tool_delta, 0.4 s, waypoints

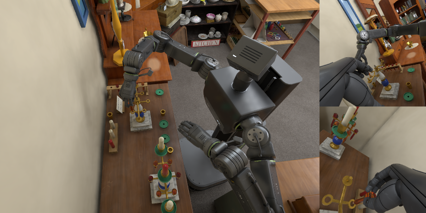R -134 667 497, -5 100 -1, -27 -3 -96, 11, tips 12 26 104, 20 47 104, 5 54 105, -9 36 47, -18 35 43. L 129 618 316, -12 88 46, 67 42 -62, 81, tips 13 10 103, 18 -89 104, 3 -90 105, -11 -90 102, -24 -88 86. Base. Camera 951, 0 81 58, 100 0 0

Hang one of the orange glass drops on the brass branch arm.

R502500527499499500489t499507498i500500500m500493497r500500500l500500500 L499500500 B500500500
